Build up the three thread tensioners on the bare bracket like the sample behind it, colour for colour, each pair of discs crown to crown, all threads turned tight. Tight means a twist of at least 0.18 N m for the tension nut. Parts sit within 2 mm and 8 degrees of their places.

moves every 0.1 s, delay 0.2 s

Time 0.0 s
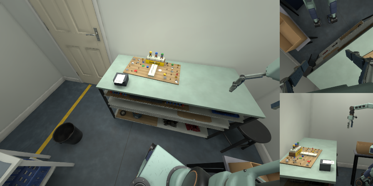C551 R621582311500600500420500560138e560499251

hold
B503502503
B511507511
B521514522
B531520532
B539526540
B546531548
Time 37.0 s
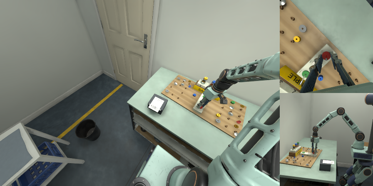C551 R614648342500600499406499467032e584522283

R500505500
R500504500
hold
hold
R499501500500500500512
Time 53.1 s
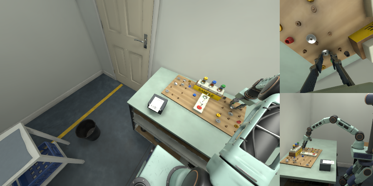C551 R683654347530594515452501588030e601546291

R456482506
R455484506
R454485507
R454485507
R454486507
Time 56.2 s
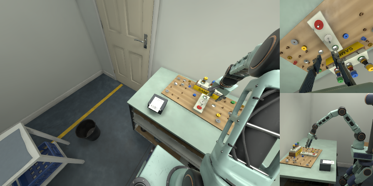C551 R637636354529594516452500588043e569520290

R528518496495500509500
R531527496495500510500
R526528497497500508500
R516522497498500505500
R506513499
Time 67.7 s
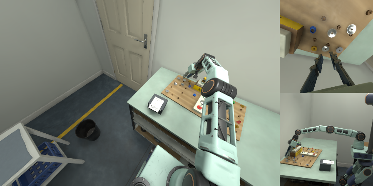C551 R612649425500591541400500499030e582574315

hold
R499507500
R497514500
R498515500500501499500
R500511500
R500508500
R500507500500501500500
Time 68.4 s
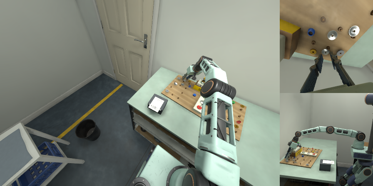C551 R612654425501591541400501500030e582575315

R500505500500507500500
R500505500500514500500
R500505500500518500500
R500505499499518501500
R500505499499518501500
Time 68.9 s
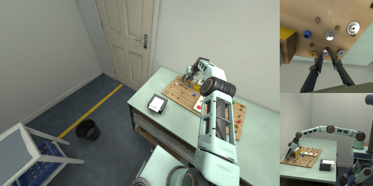C551 R612656426507591542401501514031e580573316

R500505499499519500500
R499505499499518500500
R498505498499518501497
R498506498500518501500
R499505499500517501509
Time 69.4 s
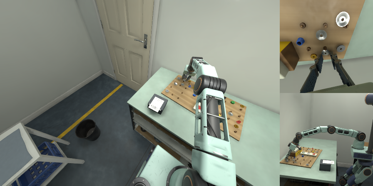C551 R612655426521591537412501547031e573572319

R499505500499511500506
hold
hold
hold
hold
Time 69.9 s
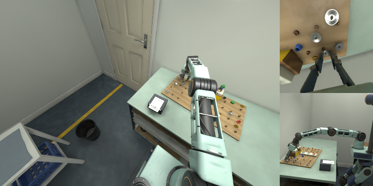C551 R612656426527591532423501563030e568576321

R500500500
R500497500
R500496500
hold
R500499500
hold
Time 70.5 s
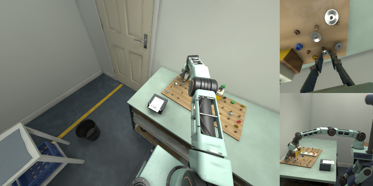C551 R612654425527591532423501563030e568576321

R500498499
R500490497
R500482493500498500500
R500481482500496500500
R501485471500494501500
R501486464500492501500
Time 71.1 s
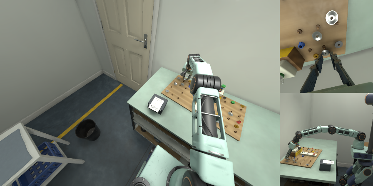C551 R612650424527591532422501562030e568569319

R501487458499491500500
R500489452499490500500
R501490450499489501500
R501491450498489501500
R501491450498489501500
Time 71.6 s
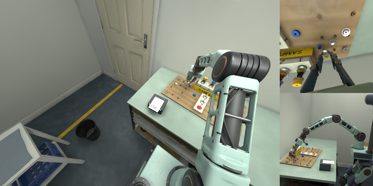C551 R612643403522590537413501549030e571538305

R501492450499489501500
R501493450499489501500
R501493449499489501500
R501493450499489501500
R501494449499488501500
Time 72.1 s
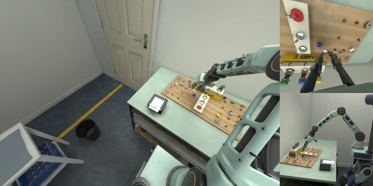C551 R613638376513590541405501530030e579520284

R502495450499488501500
R502497454500489501500
R501500464500492501500
R500503475499495501500
R500504488
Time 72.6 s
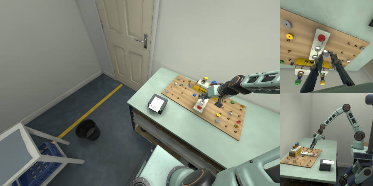C551 R614634349505591542400501509030e587512260

R500504497
hold
hold
hold
R501500500
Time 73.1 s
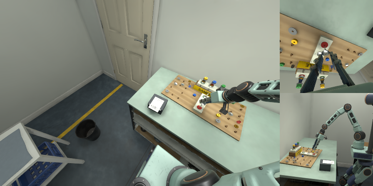C551 R614636342502591542400500504030e589511255

hold
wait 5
R499501500500499500500
R499503500
R499505500
R499506500
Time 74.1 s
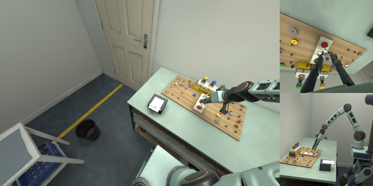C551 R614636342502591541400500503030e590512255

R500506500
R500506500
R500505500
R500505500
R500506500
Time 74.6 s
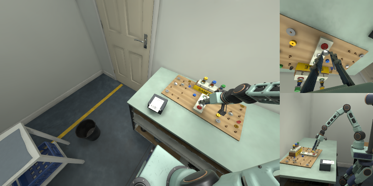C551 R613639342501591542400500503030e591513256

R500506500
R500506500
R500505500
R500505500
R500506500
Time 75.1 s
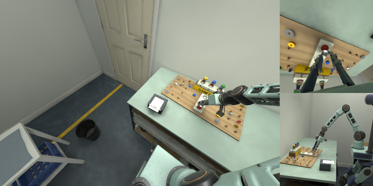C551 R613643342501591542400500503030e593514258

R500506500
R500506500
R500505500
R500505500
R500506500499500500500
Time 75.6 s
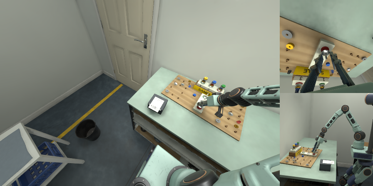C551 R613646342501591542400500503030e594516259

R500506500
R500506500
R500505500
R500503500
R500501500
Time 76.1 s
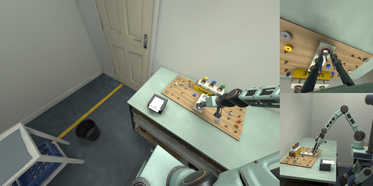C551 R614649342501591541400500503030e595517261

hold
hold
R500501500500500500511
hold
hold
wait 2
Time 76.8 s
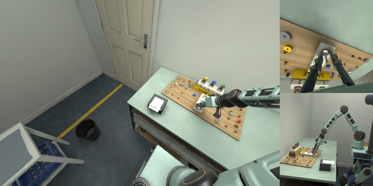C551 R613649343501591541400500503035e596518261

hold
R500489500
R501477500
R505466499
R512462498498500500500
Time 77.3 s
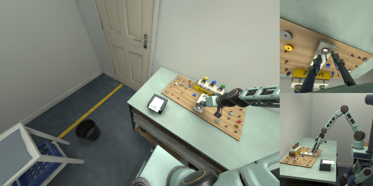C551 R613646342502591541400500503041e595517261

R526475495494500501500
R541491493491500501500
R548505491490500501500
R548509490490500500500
R547512490490500500500
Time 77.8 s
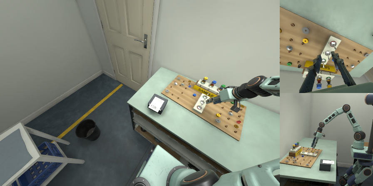C551 R627634340501595532400500504041e592514257

R547514491490500500500
R546516491490500500500
R545516491491500500500
R545518491491500500500
R543519492491500499500
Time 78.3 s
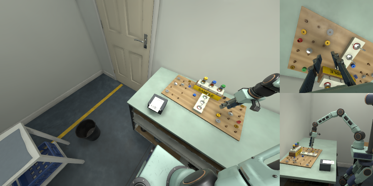C551 R653641335500599513400499503041e605527265

R533517494493500499500
R523514496496500499500
R512509498498500499500
R504505500
hold
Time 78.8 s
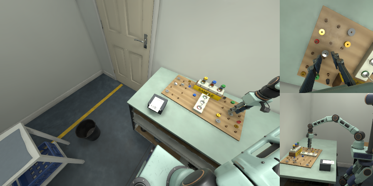C551 R672649332499600500400499503041e614546274

hold
R500500500
hold
hold
hold
hold
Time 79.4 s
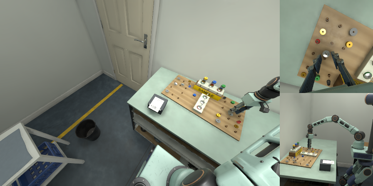C551 R672650332500600500400500503041e615548275

R500507501
R500513501500501499500
R500514500
R500510499
R500507499
hold
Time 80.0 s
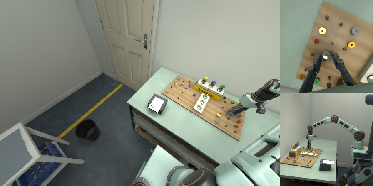C551 R672655332501600500400501504041e615549275

R500501500
R500500500500500500486
hold
hold
hold
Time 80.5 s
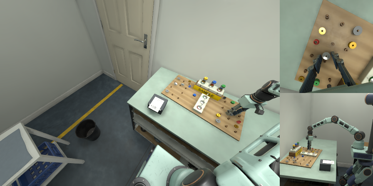C551 R672656332501600500400501504037e615550276

hold
hold
R498490502500499500500
R494479506500498500500
R483474518500496500500
R472474529500494500500
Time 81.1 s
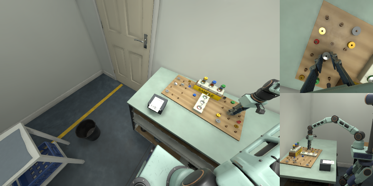C551 R671654332501600500400501503031e615549275

R466477534499493501500
R465480534500493501500
R464483535500493501500
R464484536500493500500
R463486537500493500500e486499515
